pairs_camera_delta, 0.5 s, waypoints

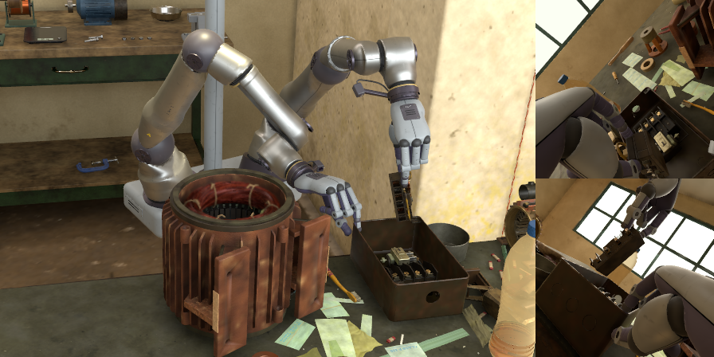R 175 106 1649, 38 92 -10, 51 -29 -81, 0, tips 17 44 137, 24 70 138, 5 33 84, -11 28 72. L 284 -8 1576, 8 90 43, -13 -42 90, 5, tips 16 -30 137, 24 -72 138, 6 -32 78, -11 -28 70. Camera 885, 4 -90 -44

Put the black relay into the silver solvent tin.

R: position x=+0 y=+1 z=+0 rotation rx=-0.1 ry=+0.0 rz=-0.1 grip=+1 thumb thumb_x=+0 thumb_y=+5 thumb_z=-1 index index_x=-1 index_y=-7 index_z=-2 middle middle_x=+0 middle_y=+0 middle_z=-1 ring ring_x=+0 ring_y=+0 ring_z=+1 | L: position x=+115 y=-4 z=+40 rotation rx=-5.1 ry=+3.4 rz=+2.0 grip=-5 thumb thumb_x=+4 thumb_y=-19 thumb_z=-5 index index_x=-2 index_y=+20 index_z=-7 middle middle_x=+0 middle_y=+0 middle_z=+0 ring ring_x=+0 ring_y=+0 ring_z=+0
